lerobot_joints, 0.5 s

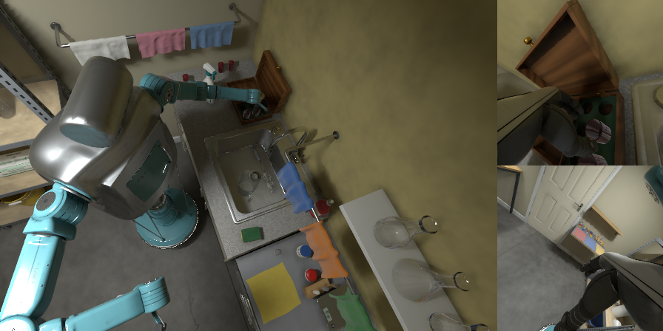R joints 115 67 -120 117 -78 115 12, 291 -402 332, 0 0 -100, -82 -58 0, 96, tips 15 -12 123, 21 106 124, 4 106 125. L joints 4 45 15 69 8 -73 70, 322 697 102, -1 0 -100, -1 -100 0, 54, tips 15 -12 124, 21 -81 125, 4 -81 126. Torso joints 545. Base. Camera 470 -226 1278, -3 42 -91, 91 39 15
{"right_j1.pos": 114.8, "right_j2.pos": 67.2, "right_j3.pos": -120.5, "right_j4.pos": 116.8, "right_j5.pos": -78.0, "right_j6.pos": 114.8, "right_j7.pos": 12.3, "right_grip.pos": 100, "right_thumb_x.pos": 15.0, "right_thumb_y.pos": -12.0, "right_thumb_z.pos": 123.1, "right_index_x.pos": 21.2, "right_index_y.pos": 105.6, "right_index_z.pos": 124.3, "right_middle_x.pos": 4.1, "right_middle_y.pos": 106.3, "right_middle_z.pos": 125.3, "left_j1.pos": 3.7, "left_j2.pos": 45.0, "left_j3.pos": 14.6, "left_j4.pos": 69.0, "left_j5.pos": 7.6, "left_j6.pos": -73.4, "left_j7.pos": 70.2, "left_grip.pos": 56, "left_thumb_x.pos": 15.2, "left_thumb_y.pos": -12.2, "left_thumb_z.pos": 124.4, "left_index_x.pos": 21.3, "left_index_y.pos": -81.0, "left_index_z.pos": 125.4, "left_middle_x.pos": 3.6, "left_middle_y.pos": -81.1, "left_middle_z.pos": 125.5, "t1.pos": 545.2, "forward.pos": 0.0, "left.pos": 0.0, "turn_left.pos": 0.0}

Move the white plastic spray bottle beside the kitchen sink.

{"right_j1.pos": 114.8, "right_j2.pos": 67.2, "right_j3.pos": -120.5, "right_j4.pos": 116.8, "right_j5.pos": -78.0, "right_j6.pos": 114.8, "right_j7.pos": 12.3, "right_grip.pos": 100, "right_thumb_x.pos": 15.0, "right_thumb_y.pos": -12.0, "right_thumb_z.pos": 123.1, "right_index_x.pos": 21.2, "right_index_y.pos": 105.6, "right_index_z.pos": 124.3, "right_middle_x.pos": 4.0, "right_middle_y.pos": 106.3, "right_middle_z.pos": 125.3, "left_j1.pos": -8.3, "left_j2.pos": 48.0, "left_j3.pos": 22.8, "left_j4.pos": 84.9, "left_j5.pos": 12.3, "left_j6.pos": -82.5, "left_j7.pos": 66.6, "left_grip.pos": 56, "left_thumb_x.pos": 15.4, "left_thumb_y.pos": -12.2, "left_thumb_z.pos": 124.4, "left_index_x.pos": 21.3, "left_index_y.pos": -81.2, "left_index_z.pos": 125.4, "left_middle_x.pos": 3.6, "left_middle_y.pos": -81.2, "left_middle_z.pos": 125.5, "t1.pos": 545.2, "forward.pos": -0.1, "left.pos": 0.1, "turn_left.pos": 0.0}
